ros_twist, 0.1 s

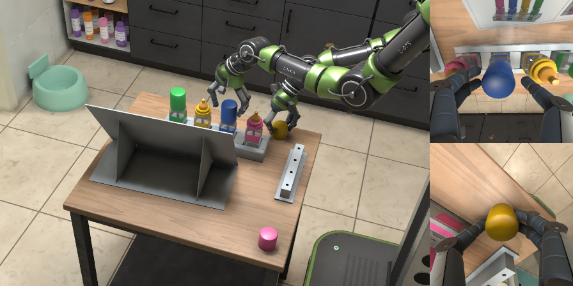R 439 -90 36, 0 0 -100, -72 -70 0, 42, tips 0 -30 145, 12 29 146, -12 29 146. L 597 9 157, -2 1 -100, 99 -14 -2, 65, tips 0 42 146, 12 -41 146, -12 -41 146. Base. Camera 271 1389 1299, 19 -71 -68, -96 -29 4

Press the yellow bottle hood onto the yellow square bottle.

right_twist: {linear: {x: 0.009, y: 0.000, z: 0.098}, angular: {x: 0.00, y: 0.00, z: 0.00}}
right_gripper: {position: 0.026}
right_thumb: {thumb_x: 0.000, thumb_y: 0.000, thumb_z: 0.000}
right_index: {index_x: 0.000, index_y: -0.011, index_z: -0.003}
right_middle: {middle_x: 0.000, middle_y: 0.000, middle_z: 0.000}
left_twist: {linear: {x: -0.010, y: 0.010, z: 0.069}, angular: {x: 0.00, y: 0.00, z: 0.00}}
left_gripper: {position: 0.066}
left_thumb: {thumb_x: 0.000, thumb_y: 0.000, thumb_z: 0.000}
left_index: {index_x: 0.000, index_y: 0.000, index_z: 0.000}
left_middle: {middle_x: 0.000, middle_y: 0.000, middle_z: 0.000}
cmd_vel: {linear: {x: 0.000, y: 0.000}, angular: {z: 0.00}}
